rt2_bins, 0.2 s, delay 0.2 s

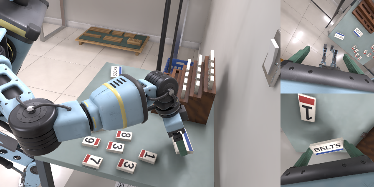R 627 -472 59, 39 -6 -92, 11 99 -2, 99. L 474 154 384, 0 0 -100, 0 -100 0, 110. Base. Camera 356 -959 594, 22 79 -58, 97 -21 8

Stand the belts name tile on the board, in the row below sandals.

0 131 155 156 92 124 177 49 128 128 128 128 128 128 0 128 128 128
